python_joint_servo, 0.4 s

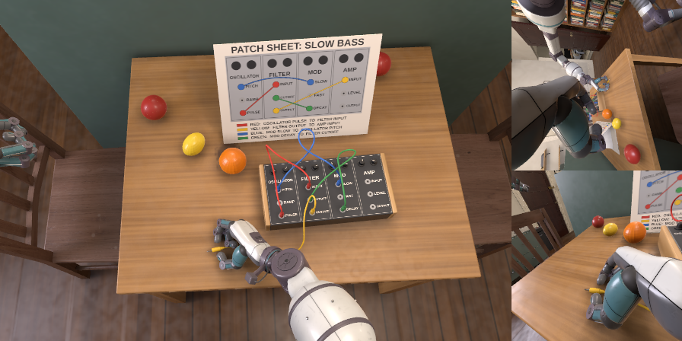R joints -46 98 39 115 155 -21 -41, 517 -293 -1, -26 63 -73, 92 39 0, 11, tips 26 36 132, 27 80 134, 8 54 93. L joints 102 68 -68 118 126 -51 -113, 646 152 250, 58 -50 -64, 65 76 0, 12, tips 24 -35 133, 26 -81 135, 9 -55 93. Torso joints 369. Base. Camera 332 -433 1154, 34 7 -94, 19 -98 0
right.servo_j([-0.799, 1.710, 0.673, 2.013, 2.699, -0.373, -0.714])
right.gripper.move(0.011)
right.move_thumb(0.026, 0.036, 0.132)
right.move_index(0.027, 0.080, 0.134)
right.move_middle(0.008, 0.054, 0.093)
left.servo_j([1.781, 1.194, -1.190, 2.062, 2.208, -0.894, -1.971])
left.gripper.move(0.012)
left.move_thumb(0.024, -0.035, 0.133)
left.move_index(0.026, -0.081, 0.135)
left.move_middle(0.009, -0.055, 0.093)
torso.move(0.369)
base.move(0.000, 0.000, 0.000)

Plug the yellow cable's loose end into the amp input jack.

right.servo_j([-0.822, 1.715, 0.683, 2.008, 2.724, -0.367, -0.742])
right.gripper.move(0.006)
right.move_thumb(0.024, 0.040, 0.133)
right.move_index(0.026, 0.076, 0.135)
right.move_middle(0.008, 0.055, 0.093)
left.servo_j([1.783, 1.191, -1.190, 2.060, 2.207, -0.895, -1.970])
